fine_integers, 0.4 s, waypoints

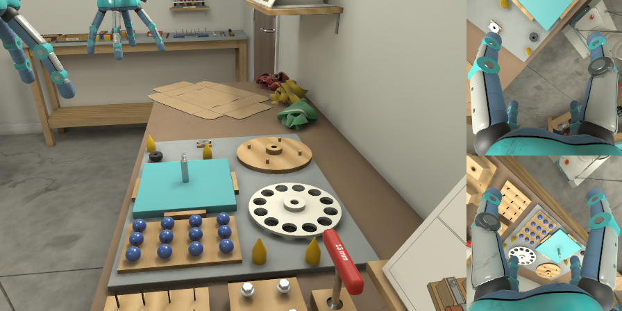R 404 -110 321, 0 0 -100, 0 100 0, 126, tips 0 -73 123, 72 0 123, 0 72 123, -72 0 123. L 458 293 295, 0 0 -100, 0 -100 0, 126, tips 0 73 123, 73 0 123, 0 -73 123, -73 0 123. Base. Camera 634 -500 425, 5 89 -45, 100 -7 -2
40446,-10951,32073,3,-31408,-2,12610,0,-7253,12323,7235,0,12329,0,7235,12329,-7235,0,12329,45777,29287,29529,31413,1,-16,12610,0,7273,12312,7281,0,12308,0,-7278,12309,-7280,0,12308,0,0,0

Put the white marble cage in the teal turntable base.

40453,-10947,32035,3,-31408,-2,12610,0,-7253,12323,7235,0,12329,0,7235,12329,-7235,0,12329,45782,29292,28880,31413,1,-16,10967,0,6044,12316,6048,0,12315,0,-6045,12316,-6047,0,12315,0,0,0
